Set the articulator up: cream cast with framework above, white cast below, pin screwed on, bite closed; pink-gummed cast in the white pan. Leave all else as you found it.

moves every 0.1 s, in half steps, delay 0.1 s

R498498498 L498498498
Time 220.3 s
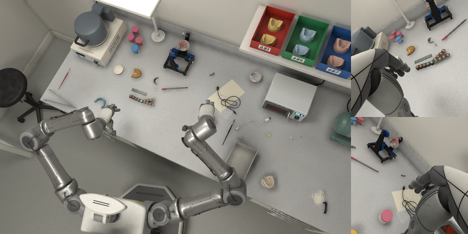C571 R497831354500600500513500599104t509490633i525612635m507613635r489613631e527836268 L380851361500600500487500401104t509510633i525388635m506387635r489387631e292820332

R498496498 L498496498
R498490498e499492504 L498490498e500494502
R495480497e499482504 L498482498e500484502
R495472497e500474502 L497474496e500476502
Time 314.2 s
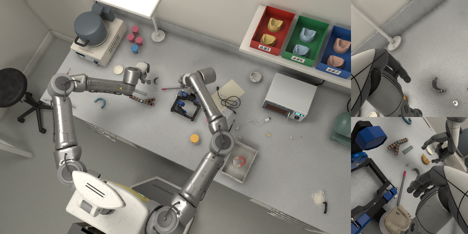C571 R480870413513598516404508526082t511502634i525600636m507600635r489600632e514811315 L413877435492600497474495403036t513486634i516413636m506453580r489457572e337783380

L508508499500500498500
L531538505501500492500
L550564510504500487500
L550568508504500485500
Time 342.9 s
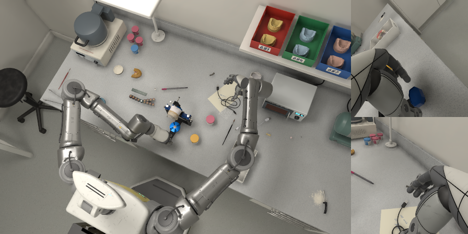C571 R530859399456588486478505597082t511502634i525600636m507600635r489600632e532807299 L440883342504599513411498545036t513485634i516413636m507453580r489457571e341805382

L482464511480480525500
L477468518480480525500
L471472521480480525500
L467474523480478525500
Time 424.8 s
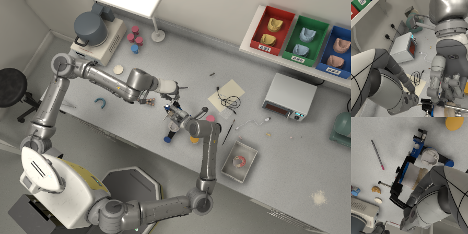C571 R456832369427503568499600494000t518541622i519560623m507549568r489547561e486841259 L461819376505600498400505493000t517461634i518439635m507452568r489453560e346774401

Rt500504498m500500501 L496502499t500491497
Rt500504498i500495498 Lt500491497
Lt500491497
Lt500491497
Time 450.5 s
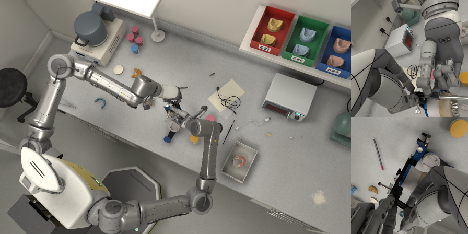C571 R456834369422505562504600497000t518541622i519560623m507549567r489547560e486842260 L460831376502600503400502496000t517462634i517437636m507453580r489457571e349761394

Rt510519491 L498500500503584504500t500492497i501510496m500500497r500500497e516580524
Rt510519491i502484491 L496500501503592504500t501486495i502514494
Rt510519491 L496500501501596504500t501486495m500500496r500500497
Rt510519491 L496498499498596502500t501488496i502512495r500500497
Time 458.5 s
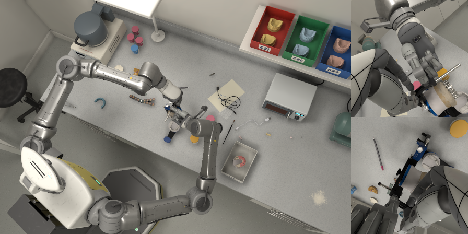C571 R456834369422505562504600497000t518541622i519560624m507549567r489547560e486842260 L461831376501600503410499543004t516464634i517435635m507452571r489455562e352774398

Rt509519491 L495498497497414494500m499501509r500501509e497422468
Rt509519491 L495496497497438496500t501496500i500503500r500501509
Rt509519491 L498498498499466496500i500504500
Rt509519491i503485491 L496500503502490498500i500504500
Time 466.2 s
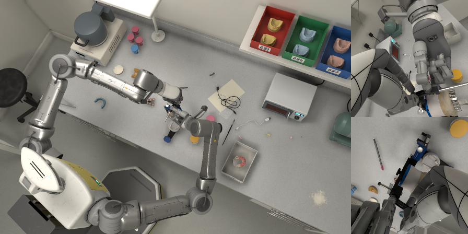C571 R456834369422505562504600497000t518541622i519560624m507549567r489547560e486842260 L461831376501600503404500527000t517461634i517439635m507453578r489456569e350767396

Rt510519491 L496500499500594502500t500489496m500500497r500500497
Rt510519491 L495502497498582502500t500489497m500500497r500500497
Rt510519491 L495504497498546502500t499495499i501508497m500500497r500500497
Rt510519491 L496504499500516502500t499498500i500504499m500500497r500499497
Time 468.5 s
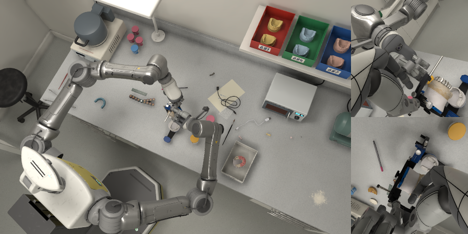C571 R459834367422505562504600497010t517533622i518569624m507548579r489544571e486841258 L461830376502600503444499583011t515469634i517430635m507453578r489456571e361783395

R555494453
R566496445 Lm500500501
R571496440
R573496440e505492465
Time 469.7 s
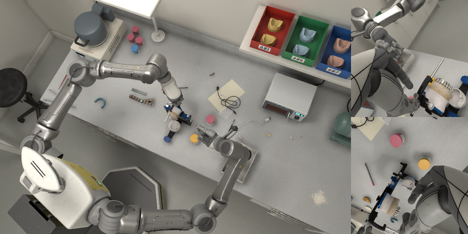C571 R488833344422505562504600497010t517533622i518569624m507547580r489544572e490836241 L460828376502600503444499583011t515468634i517430635m507453580r489456571e361782395

L487496480500472500500
L482498477500466500500
L482502477500466498500
L484506478500466498500e473474508
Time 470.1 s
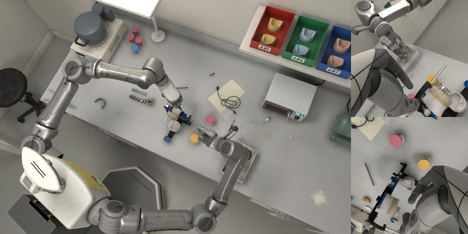C571 R488833344422505562504600497010t517533622i518569624m507547580r489544572e490836241 L459828373501600503432498573010t515468634i517430635m507453580r489456571e356778397

R498498500 L485510480498466498500e476468504
L487512482498470498500
L490516487498476498500
L493516493
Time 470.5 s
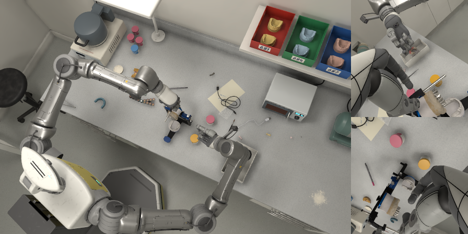C571 R488833344422505562504600497010t517533622i518569624m507547580r489544572e490836241 L456830368501600503416500554010t515468634i517430635m507453580r489456571e349771398

L494514499500496500500
hold
hold
Lt500498500i500501500
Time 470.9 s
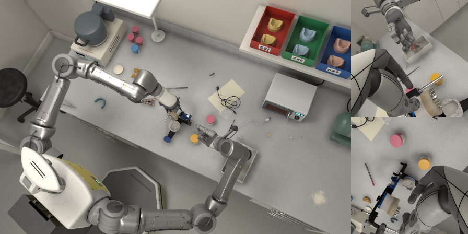C571 R488833344422505562504600497010t517533622i518569624m507547580r489544572e490836241 L456833368501600502413500549010t515468634i517430635m507453580r489456571e348771399

Lt501495500i500504500
hold
Lt501495500i500505500
Lt501496500i501505500
L498500498t501496500i501505500
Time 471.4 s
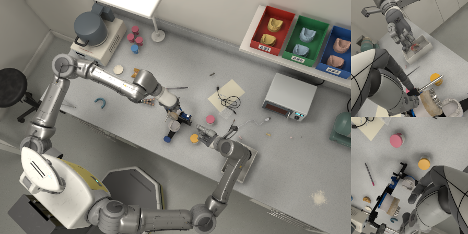C571 R488833344422505562504600497010t517533622i518569624m507547580r489544572e490836241 L456833368501600502413500549004t516464634i517434635m507453580r489456571e348771399

Lt501496500i501505500
Lt500498500i500502500
Lt501494498i501506498m500500499r500500499
Lt501488495i502512495m500500496r500500497
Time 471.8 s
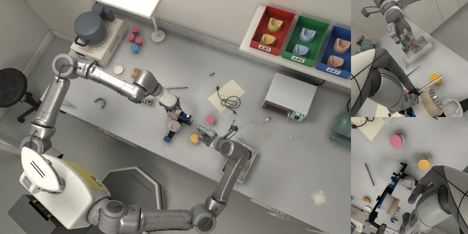C571 R488833344422505562504600497010t517533622i518569624m507547580r489544572e490836241 L456833368501600502413500549000t517461635i517438636m507453580r489456571e349771399

Lt502483493i503517493
Lt501484494i502516494m500500497r500500497
Lt501484494m500500497r500500497
Lt501484494m500500497r500500497
Lt501484495m500500497r500500497
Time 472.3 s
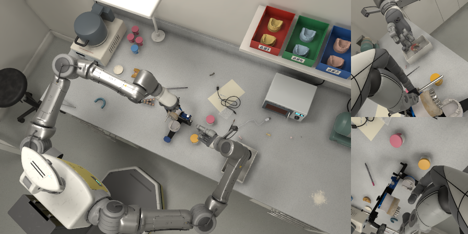C571 R488833344422505562504600497010t517533622i518569624m507547580r489544572e490836241 L456833368501600502413500549000t517460634i517440635m507452575r489456567e349771399

Lt501484495m500500497r500499497
L491498493506500497500t501484495m500500497r500499497
L488502486509500494500t501484494m500500497r500499497
L482506477513500492500t501484494m500500497
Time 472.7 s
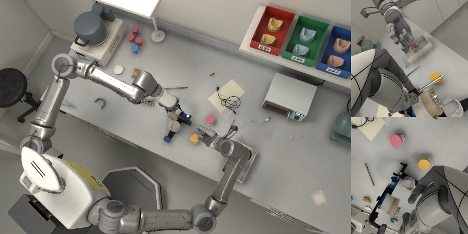C571 R488833344422505562504600497010t517533622i518569624m507547580r489544572e490836241 L456833367502600505413500549000t517459634i517439635m507452572r489455563e348770399

L479508469515500492500t501484494m500500497r500499498
L476512465517500491500t501484494m500499497
L476516463518500489500t501485494i503516493r499498499e497484494
L474520462520500489500t501485494e500496498
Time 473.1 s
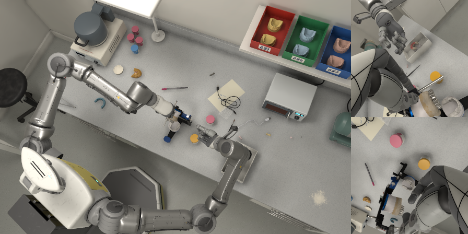C571 R488833344422505562504600497010t517533622i518569624m507547580r489544572e490836241 L452835361509598516413500549000t517459634i517439635m507452568r489454561e346766398

L474524462520500489500t501485494e505514503
L476526463520500487500t501485495e509530509
L479528467520502487500t501485495e513538508
L479530469520502489500t501485495e517544507
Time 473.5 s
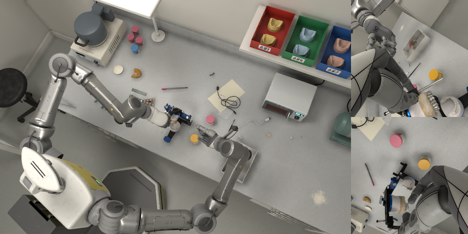C571 R488833344422505562504600497010t517533622i518569624m507547580r489544572e490836241 L448841354517593531413500549000t517459634i517439635m507451568r488453560e346767398

L479532471520500489500t501485495i503516494e521546505
L481532473520500489500t501485495
L481536473520500489500t501485495
L482538477520500489500t501485494
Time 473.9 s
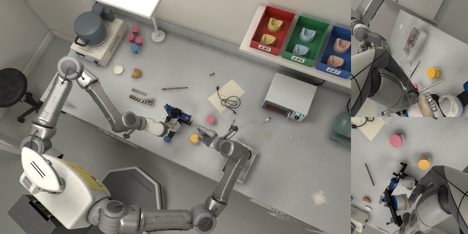C571 R488833344422505562504600497010t517533622i518569624m507547580r489544572e490836241 L445848349525586545413500549000t517459634i518439635m507451568r488453560e350776399

L485538480520500489500t500485494i502517493
L485542480520500489500t500485494
L487542482520500489500t501486495
L490542485520500489500t501486495
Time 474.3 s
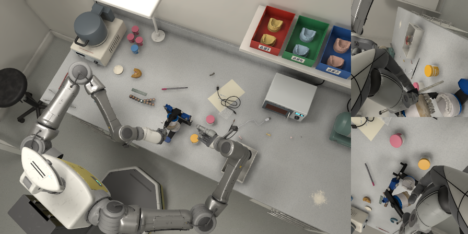C571 R488833344422505562504600497010t517533622i518569624m507547580r489544572e490836241 L443856345532576557413500549000t517459634i517439635m507451568r488453560e357787398

L490544487520500489500t501485495
L491544491520500489500t501485495e530546483
L493544493520500489500t501485495e529544481
L493540495519500491500t500485495e525542482
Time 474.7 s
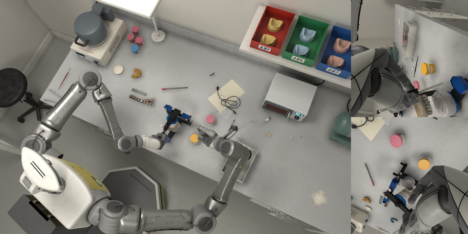C571 R488833344422505562504600497010t517533622i518569624m507547580r489544572e490836241 L442865343538563567413500549000t517459634i517439635m507451568r488453560e363798395

L495536497517500491500t500485494e518540485
L496526499513500492500t500485494e514528488
L496520501509500494500t500485494
L496514501508500497500t500485495
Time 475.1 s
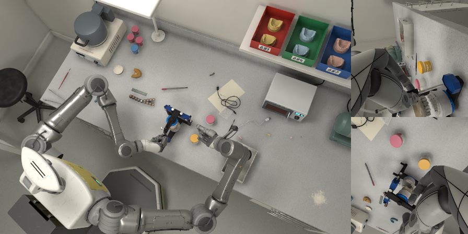C571 R488833344422505562504600497010t517533622i518569624m507547580r489544572e490836241 L442872343542553574413501549000t517459634i517439635m507451568r488453560e368806392

L496510501t500485495
L496506501502500500500t500485495
L496502501502500500500t500485494
Lt500485494
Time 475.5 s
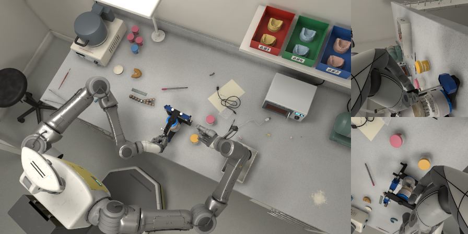C571 R488833344422505562504600497010t517533622i518569624m507547580r489544572e490836241 L442874343543550575413500549000t517459634i517439635m507451568r488453560e369809391

Lt500485495
Lt500486495
Lt500486495
Lt500489496i502513495
Lt500496499i501504499
Lt500501500i500499500
hold
Lt500501500
Lt500501500i500500499
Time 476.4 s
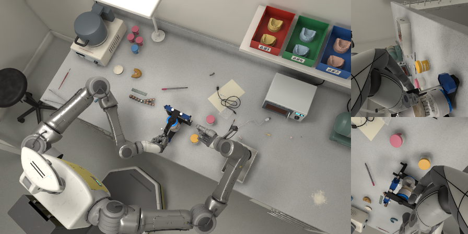C571 R488833344422505562504600497010t517533622i518569624m507547580r489544572e490836241 L442874343543550575413500549000t517460634i517436636m507451568r488453560e369809390

Lt500503500i500498500
Lt499507500i499493500m500501503r500501503
Lt499508500i499492500m500501505r501503507
Li499495500m500501509r501503507
Lm500500505r501502507
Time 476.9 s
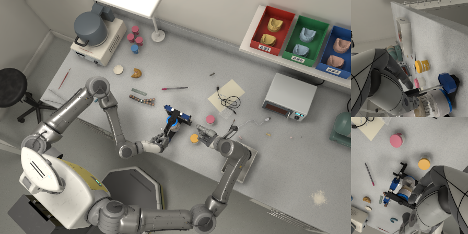C571 R488833344422505562504600497010t517533622i518569624m507547580r489544572e490836241 L442874343543550575413500549010t516467634i517430635m507452571r489455565e369809391

Lm500499504
L498498498m500500502r500500503
L493492491
L487486480m499500502
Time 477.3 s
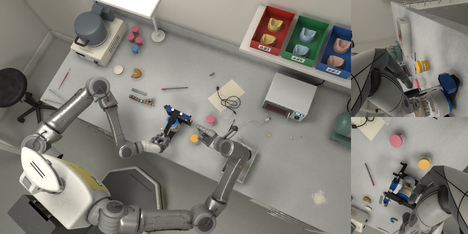C571 R488833344422505562504600497010t517533622i518569624m507547580r489544572e490836241 L442874343543550576413500549012t515469634i516429635m507452577r490456570e369809390

L481478471m499500502r500500501
L478466465m500500502e518488485
L476448461m500500502e520472485
L473430458m500500502e520466485
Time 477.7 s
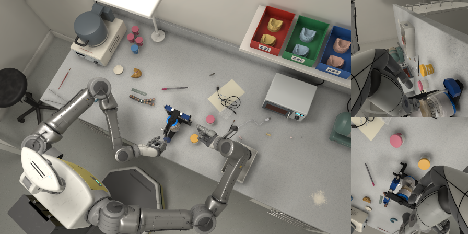C571 R488833344422505562504600497010t517533622i518569624m507547580r489544572e490836241 L438868337543550575413500549012t515469634i516429635m507453579r489456571e371808389

L473418458e518458485
Re499500506 L476420461e518458483
L484448474
L493480491
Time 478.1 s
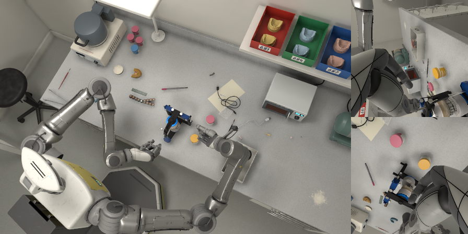C571 R488833344422505562504600497010t517533622i518569624m507547580r489544572e490836241 L434852328543550575413500550012t515469634i516429635m507453580r489456571e375799385

L496496501
hold
hold
hold
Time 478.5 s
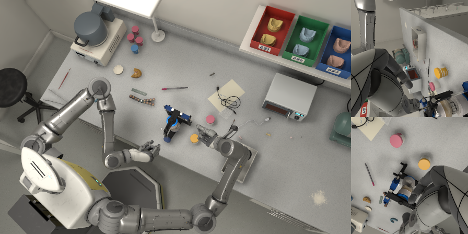C571 R488833344422505562504600497010t517533622i518569624m507547580r489544572e490837241 L433852328543550575413500549012t515469634i516429635m507453580r489456571e376798385

hold
hold
hold
hold
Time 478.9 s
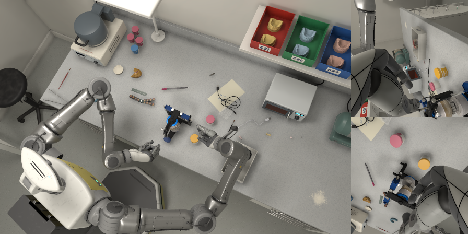C571 R488833344422505562504600497010t517533622i518569624m507547580r489544572e490837241 L433852328543550575413500549012t515469634i516429635m507453580r489456571e376798384

hold
hold
hold
hold
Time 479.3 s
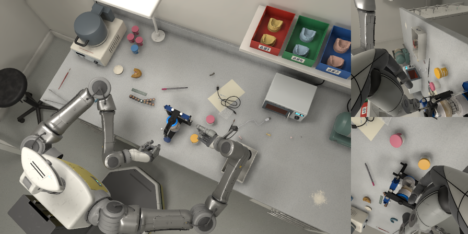C571 R488833344422505562504600497010t517533622i518569624m507547580r489544572e490837241 L433852328543550576413500549012t515469634i516429635m507453580r489456571e376798384

done
